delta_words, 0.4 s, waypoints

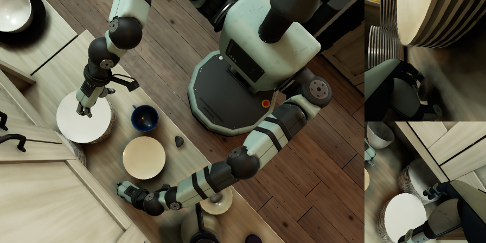R -238 776 153, 0 100 0, -72 0 -69, 81, tips 13 -8 104, 20 84 105, 5 87 105, -9 34 56. L -209 1045 -131, -29 89 -35, 76 0 -64, 16, tips 14 -19 91, 14 -59 92, 5 -37 56, -9 -35 51. Camera 1048, -1 99 13, 100 1 0

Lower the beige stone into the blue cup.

R right 9 down 10 near 14 tipnear 2 ccw 9 close 31t500517501i500484500m500483500r500500500 L right 1 up 29 away 5 tipaway 6 ccw 5 close 3t500499499i501504499m500500501r500500500
